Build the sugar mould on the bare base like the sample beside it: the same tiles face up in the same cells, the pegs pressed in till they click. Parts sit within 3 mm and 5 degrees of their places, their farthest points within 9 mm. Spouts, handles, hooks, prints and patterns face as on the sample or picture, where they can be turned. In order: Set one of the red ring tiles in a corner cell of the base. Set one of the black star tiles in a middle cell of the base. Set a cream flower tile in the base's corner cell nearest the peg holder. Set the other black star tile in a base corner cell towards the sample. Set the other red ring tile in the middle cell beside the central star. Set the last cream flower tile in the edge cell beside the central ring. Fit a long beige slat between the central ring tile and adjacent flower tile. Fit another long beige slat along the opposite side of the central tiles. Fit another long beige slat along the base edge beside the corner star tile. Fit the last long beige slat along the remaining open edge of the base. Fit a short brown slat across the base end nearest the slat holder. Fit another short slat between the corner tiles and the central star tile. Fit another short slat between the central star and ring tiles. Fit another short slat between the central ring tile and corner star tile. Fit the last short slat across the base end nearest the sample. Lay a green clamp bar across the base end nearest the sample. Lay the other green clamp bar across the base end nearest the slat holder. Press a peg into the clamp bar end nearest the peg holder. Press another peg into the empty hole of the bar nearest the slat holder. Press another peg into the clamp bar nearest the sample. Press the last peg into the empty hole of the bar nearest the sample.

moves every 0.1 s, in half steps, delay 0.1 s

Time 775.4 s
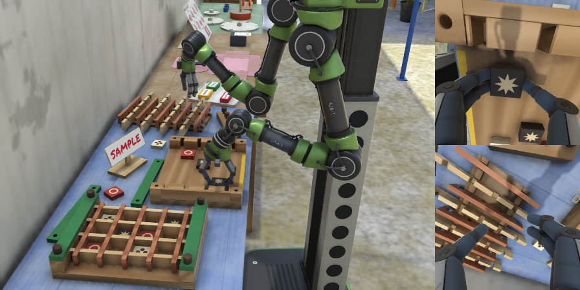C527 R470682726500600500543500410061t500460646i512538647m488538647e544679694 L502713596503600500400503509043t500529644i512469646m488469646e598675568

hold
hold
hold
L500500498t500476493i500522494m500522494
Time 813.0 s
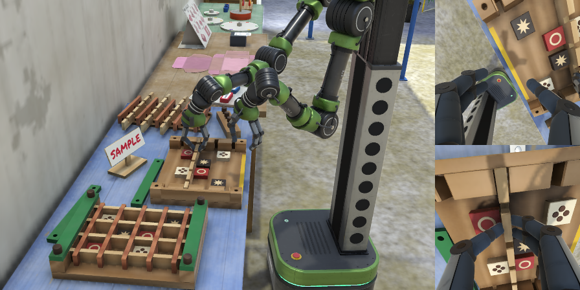C527 R482708648510599492599490490006t500488644i512511645m488511646e555644713 L524682610497600498421499561059t500539646i512462647m488462647e594678643

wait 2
R502500502t500513494i500487494m500485493
R502502502t500501500i500499500m500499500
Rt500499500i500501500m500501500
Rt500498500i500502500m500503500
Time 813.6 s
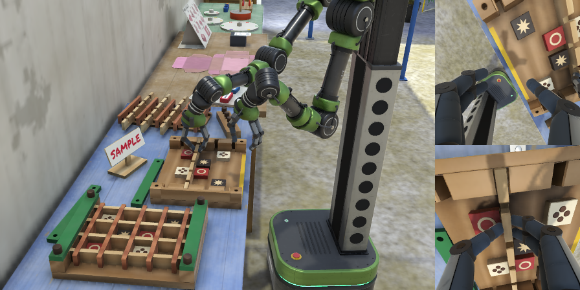C527 R482709648510599492599490490008t500487644i512512646m488512647e555644713 L524682610497600498421499561059t500539646i512462647m488462647e594678643

Rt500498499i500502499
Rt500498500
Ri500501500
Rt500501500
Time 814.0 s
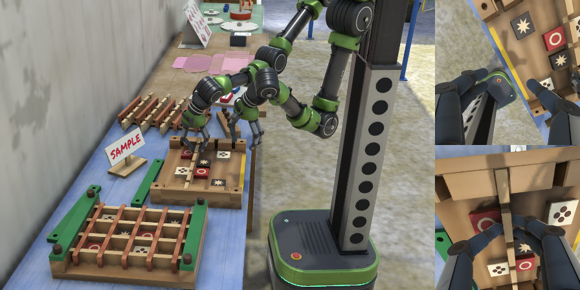C527 R482709648510599492599490490014t500484644i512515645m488515647e555644713 L524682610497600498421499561059t500539646i512462647m488462647e594678643

hold
R504496503t500501500i500501500m500502500
Rt500498501i500502501m500503500
R504498501
R504498501
Rt500498501i500501500
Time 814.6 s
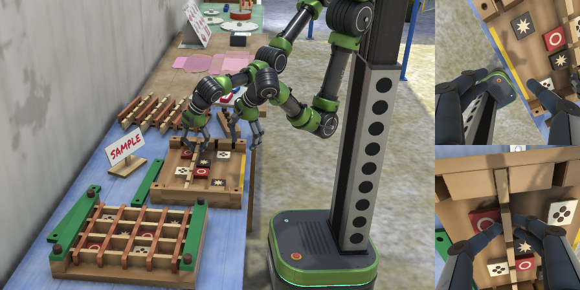C527 R482709648510599491599490490017t500483645i512517647m488517647e555644713 L524682610497600498421499561059t500539646i512462647m488462647e594678643

hold
Ri500501500
R502488502t500499500
R502470502
R499450516
R496434542500502502500
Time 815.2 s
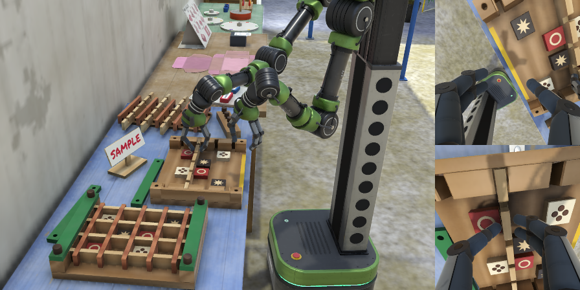C527 R482707648510599492599490490019t500481645i512517647m488518647e555644713 L524682610497600498421499561059t500539646i512462647m488462647e594678643

R488440579502502502500
R479458616502504502500
R474480644504504503500
R471494655504506503500
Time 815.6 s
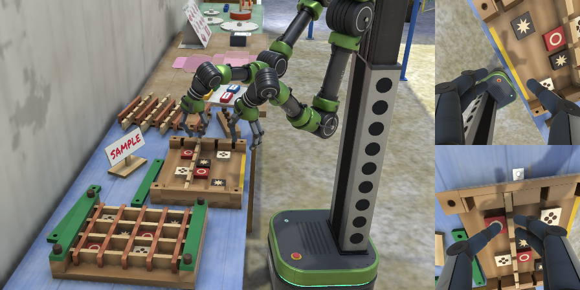C527 R480697660508599492599491489019t500481645i512517647m488518647e557651721 L524682610497600498421499561059t500539646i512462647m488462647e594678643

R470500659504506503500
R470502659504506503500
R471502657505504503500
R473504658505504503500
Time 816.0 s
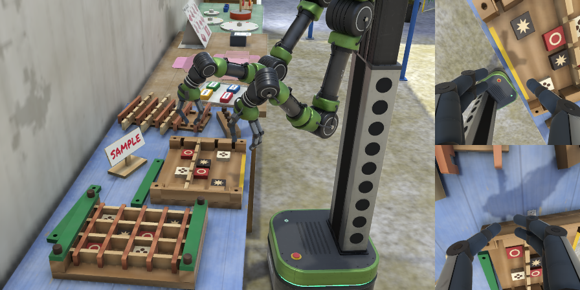C527 R475697687506600493599493485019t500481645i512517647m488518647e559661735 L524682610497600498421499561059t500539646i512462647m488462647e594678643

R471504657504504503500
R470504659504506503500
R470502659503506505500
R471504657505506505500
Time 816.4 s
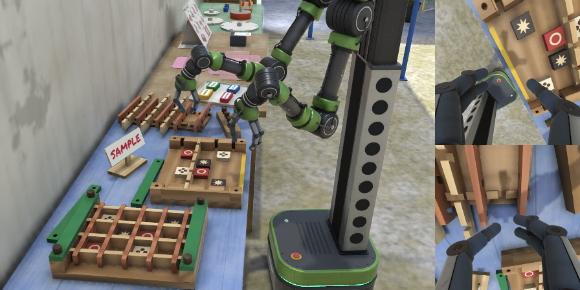C527 R469698715504600495598495482019t500481645i512517647m488518647e561666747 L524682610497600498421499561059t500539646i512462647m488462647e594678643

R471504657
R471504657504504503500
R472508651504506503500
R474516640504506503500
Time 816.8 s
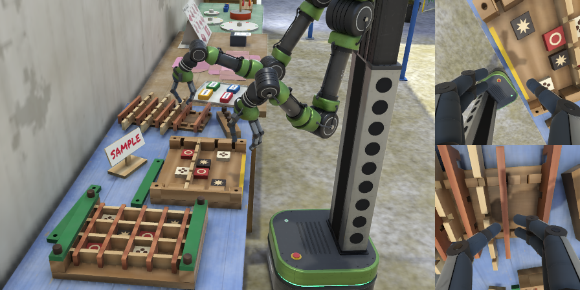C527 R464699743502600497598497479019t500481645i512517647m488518647e561668758 L524682610497600498421499561059t500539646i512462647m488462647e594678643

R482526613504504503500
R486534579504502503500
R493532544
hold
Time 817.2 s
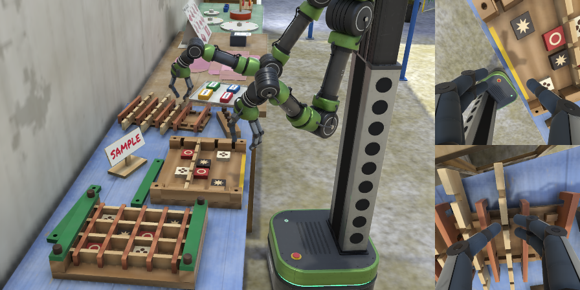C527 R460703764501600499597499477019t500481645i512517647m488518647e560669765 L524682611497600498421499561059t500539646i512462647m488462647e594678643

hold
hold
hold
hold
R502500500
